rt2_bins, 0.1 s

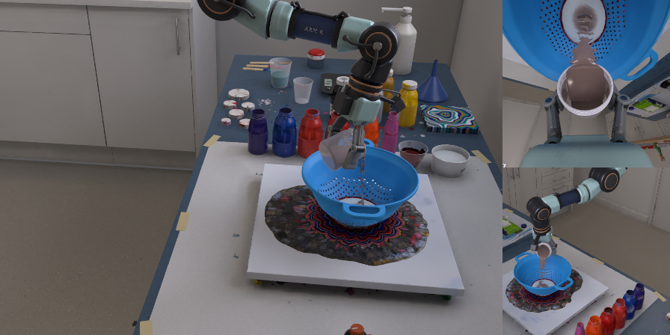R 510 217 214, -9 -25 -96, 94 -34 0, 62. Base. Camera 1102 -606 795, -61 59 -52, 69 72 1

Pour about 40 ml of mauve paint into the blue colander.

0 128 127 128 126 127 128 117 128 128 128
